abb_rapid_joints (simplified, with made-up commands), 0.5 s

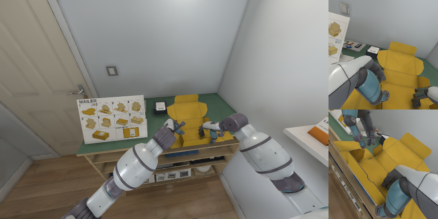R joints 13 44 2 116 49 -77 -2, 561 -385 906, -7 -2 -100, 94 34 -7, 62, tips 22 16 153, 30 98 154, 6 98 154. L joints 41 12 -53 115 2 -74 95, 605 -201 981, 18 -68 -71, -96 -29 3, 34, tips 21 -30 153, 30 -85 155, 6 -85 154. Torso joints 539. Base. Camera 150 -14 1529, 77 -14 -62, -18 -98 0
T_ROB_R: MoveAbsJ [13.2,43.6,2.3,116.4,49.0,-77.0,-2.3], v10, fine, tool0;
T_ROB_R: g_MoveTo 62.0;
T_ROB_R: Set_thumb [21.7,15.8,153.0];
T_ROB_R: Set_index [30.0,97.9,154.5];
T_ROB_R: Set_middle [6.1,98.4,153.9];
T_ROB_L: MoveAbsJ [41.1,12.4,-53.2,115.1,2.1,-74.3,94.6], v10, fine, tool0;
T_ROB_L: g_MoveTo 34.4;
T_ROB_L: Set_thumb [21.3,-30.4,153.2];
T_ROB_L: Set_index [30.0,-85.1,154.6];
T_ROB_L: Set_middle [6.0,-85.3,154.3];
Set_torso [539.1];
Set_base [0.0,0.0,0.0];

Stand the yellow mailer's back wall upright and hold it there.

T_ROB_R: MoveAbsJ [13.6,43.8,1.7,115.9,48.8,-77.6,-2.3], v10, fine, tool0;
T_ROB_R: g_MoveTo 61.3;
T_ROB_R: Set_thumb [21.7,16.7,153.0];
T_ROB_R: Set_index [30.2,97.9,154.3];
T_ROB_R: Set_middle [6.1,98.3,154.0];
T_ROB_L: MoveAbsJ [36.4,24.4,-49.0,112.2,18.7,-36.7,90.5], v100, fine, tool0;
T_ROB_L: g_MoveTo 33.6;
T_ROB_L: Set_thumb [21.2,-30.3,152.8];
T_ROB_L: Set_middle [6.0,-85.5,154.2];
Set_base [0.0,0.1,0.0];
